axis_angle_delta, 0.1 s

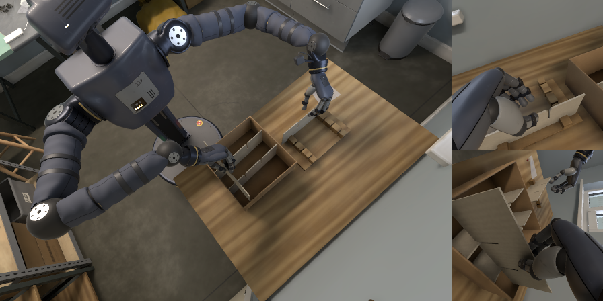R 497 36 194, 52 -4 -85, 1 100 -4, 0, tips 15 39 125, 20 53 126, 4 53 125, -13 52 122, -28 49 110. L 555 415 162, -2 -46 -89, -99 14 -5, 18, tips 15 -30 124, 21 -64 125, 4 -63 125, -12 -64 121, -28 -65 109. Base. Camera 716 -26 924, -34 14 -93, 69 71 -14

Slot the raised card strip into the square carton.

right position: 0.1 0.5 -0.3; rotation: 0.99 -0.17 0.00 1.1; thumb: 0.1 1.0 -0.3; index: 0.0 -0.7 -0.3; middle: 0.0 -0.2 -0.1; ring: 0.0 0.0 0.0; little: 0.0 0.0 0.0
left position: 0.0 0.0 0.0; thumb: 0.0 0.0 0.0
base: 0.0 0.0 0.0
